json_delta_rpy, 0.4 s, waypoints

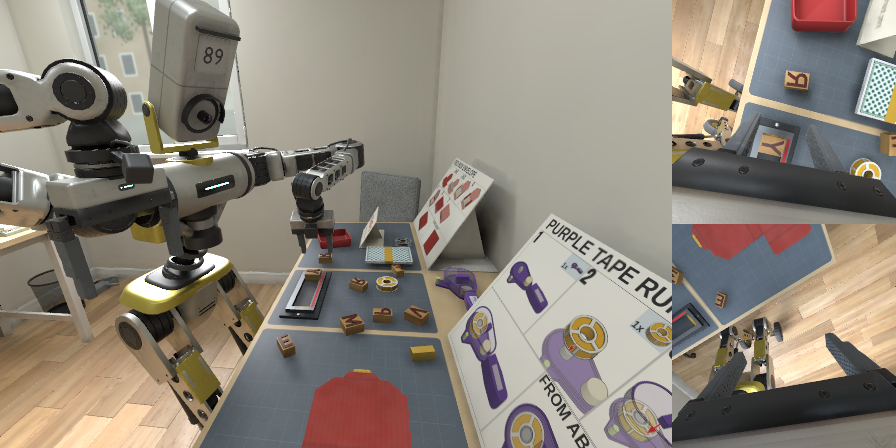R 263 -310 261, 0 0 -100, 0 -100 0, 110. L 267 178 81, -11 33 -94, 95 32 0, 64. Base. Camera 658 -536 437, -39 86 -33, 91 40 -4

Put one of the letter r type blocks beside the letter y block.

{"right": {"position": {"x": 0.0, "y": 0.2, "z": 0.1}}, "left": {"position": {"x": -12.6, "y": 75.1, "z": -13.5}, "rotation": {"roll": 9.2, "pitch": 3.2, "yaw": 4.7}}}
